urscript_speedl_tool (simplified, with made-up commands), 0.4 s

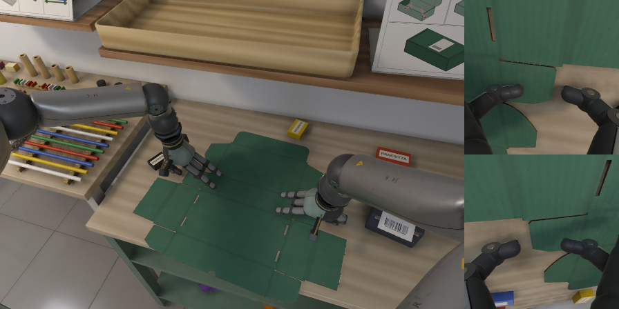R 182 747 431, -1 96 28, -93 -12 35, 46, tips 0 -34 131, 23 99 132, 0 29 131, -23 99 132. L -178 750 584, 12 99 -3, -91 12 39, 43, tips 0 32 130, 23 -102 130, 0 -28 130, -23 -102 130. Base. Camera 763, -4 75 66, 100 6 0

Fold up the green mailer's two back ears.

right: speedl(in_tool([0.001, 0.000, 0.002, 0.00, -0.01, 0.01]), a=5)
right: rq_move(167)
right: set_thumb([0.000, -0.001, -0.005])
right: set_index([0.000, 0.006, -0.005])
right: set_middle([0.000, 0.018, 0.007])
right: set_ring([0.000, 0.006, -0.005])
left: speedl(in_tool([0.000, 0.000, 0.006, -0.02, 0.04, -0.01]), a=5)
left: rq_move(165)
left: set_thumb([0.000, 0.015, 0.003])
left: set_index([0.000, -0.012, -0.008])
left: set_middle([0.000, -0.029, 0.011])
left: set_ring([0.000, -0.012, -0.008])
set_base([0.000, 0.000, 0.000])
